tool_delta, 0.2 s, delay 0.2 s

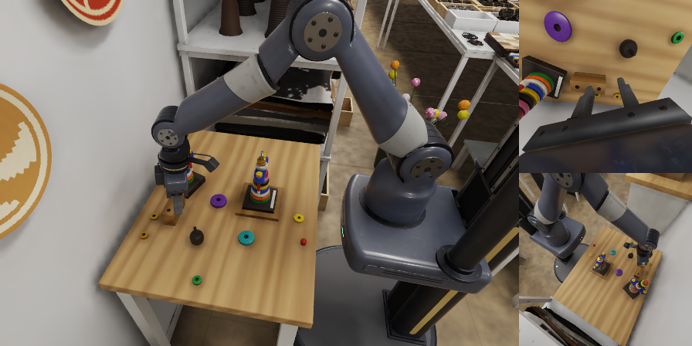R -193 580 509, -11 99 -3, 26 0 -97, 45. Base. Camera 677, 2 68 73, 100 -2 0

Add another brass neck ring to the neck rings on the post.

R438458548504493528500 B500500500
